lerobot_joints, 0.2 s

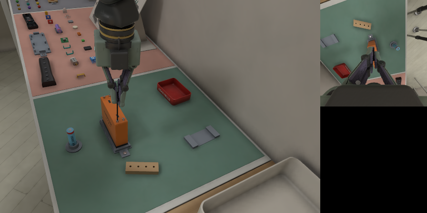R joints -54 113 76 111 63 94 -136, 643 -52 193, -2 1 -100, -96 26 2, 2. Torso joints 598. Base. Camera 499 -463 551, 40 63 -66, 88 -47 9
{"j1.pos": -53.7, "j2.pos": 112.7, "j3.pos": 76.4, "j4.pos": 111.3, "j5.pos": 62.8, "j6.pos": 94.5, "j7.pos": -136.0, "grip.pos": 1, "t1.pos": 598.0, "forward.pos": 0.0, "left.pos": 0.0, "turn_left.pos": 0.0}

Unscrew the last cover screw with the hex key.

{"j1.pos": -54.4, "j2.pos": 113.5, "j3.pos": 77.1, "j4.pos": 110.9, "j5.pos": 62.1, "j6.pos": 93.2, "j7.pos": -161.7, "grip.pos": 0, "t1.pos": 597.5, "forward.pos": -0.2, "left.pos": 0.0, "turn_left.pos": 0.0}
